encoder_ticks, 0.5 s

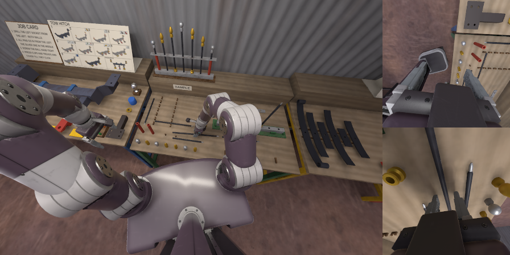R joints -2 43 68 53 44 18 66, 427 -128 28, 5 22 -97, -96 28 2, 38. L joints 26 7 9 123 0 41 37, 332 320 362, 0 0 -100, 89 -46 0, 94. Torso joints 764. Base. Camera 6 -12 902, 48 -9 -87, -19 -98 0
2026,2536,2817,2650,2549,2255,2801,38,2341,2129,2150,3447,2048,2514,2465,94,764,0,0,2048

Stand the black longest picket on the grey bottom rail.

2022,2567,2814,2623,2560,2251,2795,38,2341,2130,2150,3447,2048,2514,2465,94,764,0,0,2048
